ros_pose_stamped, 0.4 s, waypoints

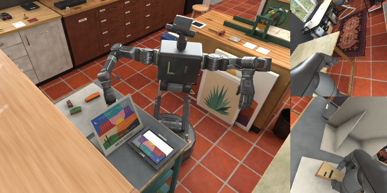R 233 -442 781, 0 0 -100, 84 55 0, 11, tips 15 29 124, 15 66 125, 6 44 64, -10 41 57, -21 41 52. L 328 363 1042, 0 0 -100, -100 0 0, 96, tips 15 12 123, 21 -106 124, 4 -106 125, -13 -107 122, -28 -104 102. Base. Camera 1310 -62 1913, -73 -10 -68, -15 99 1
right_pose: {position: {x: 0.2334, y: -0.4421, z: 0.7813}, orientation: {x: -0.476, y: -0.879, z: -0.001, w: 0.000}}
right_gripper: {position: 0.0112}
right_thumb: {thumb_x: 0.0154, thumb_y: 0.0286, thumb_z: 0.1239}
right_index: {index_x: 0.0154, index_y: 0.0657, index_z: 0.1249}
right_middle: {middle_x: 0.0063, middle_y: 0.0439, middle_z: 0.0643}
right_ring: {ring_x: -0.0096, ring_y: 0.0411, ring_z: 0.0569}
right_little: {little_x: -0.0214, little_y: 0.0408, little_z: 0.0519}
left_pose: {position: {x: 0.3285, y: 0.3629, z: 1.0421}, orientation: {x: 0.708, y: -0.707, z: -0.002, w: 0.000}}
left_gripper: {position: 0.0960}
left_thumb: {thumb_x: 0.0151, thumb_y: 0.0120, thumb_z: 0.1231}
left_index: {index_x: 0.0211, index_y: -0.1057, index_z: 0.1242}
left_middle: {middle_x: 0.0040, middle_y: -0.1062, middle_z: 0.1253}
left_ring: {ring_x: -0.0125, ring_y: -0.1069, ring_z: 0.1216}
left_little: {little_x: -0.0281, little_y: -0.1044, little_z: 0.1022}
base: {forward: 0.0000, left: 0.0000, turn_left: 0.000}

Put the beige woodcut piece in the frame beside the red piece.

right_pose: {position: {x: 0.2409, y: -0.4311, z: 0.8912}, orientation: {x: -0.518, y: -0.856, z: -0.001, w: -0.003}}
right_gripper: {position: 0.0000}
right_thumb: {thumb_x: 0.0162, thumb_y: 0.0421, thumb_z: 0.1200}
right_index: {index_x: 0.0172, index_y: 0.0528, index_z: 0.1210}
right_middle: {middle_x: 0.0063, middle_y: 0.0449, middle_z: 0.0627}
right_ring: {ring_x: -0.0102, ring_y: 0.0437, ring_z: 0.0555}
right_little: {little_x: -0.0211, little_y: 0.0409, little_z: 0.0519}
left_pose: {position: {x: 0.3285, y: 0.3630, z: 1.0421}, orientation: {x: 0.708, y: -0.707, z: -0.002, w: 0.001}}
base: {forward: 0.0001, left: -0.0001, turn_left: 0.000}
